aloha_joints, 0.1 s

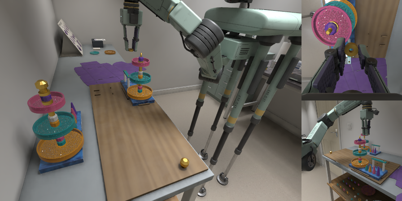R joints -40 121 62 90 56 112 24, 642 -112 279, 2 -1 -100, 100 1 2, 23. Torso joints 598. Base. Camera 836 596 450, -35 -77 -53, -93 37 7
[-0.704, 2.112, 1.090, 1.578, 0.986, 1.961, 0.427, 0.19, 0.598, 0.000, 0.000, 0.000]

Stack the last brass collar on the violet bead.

[-0.801, 2.109, 1.005, 1.660, 0.921, 1.994, 0.393, 0.11, 0.597, 0.000, 0.000, 0.000]
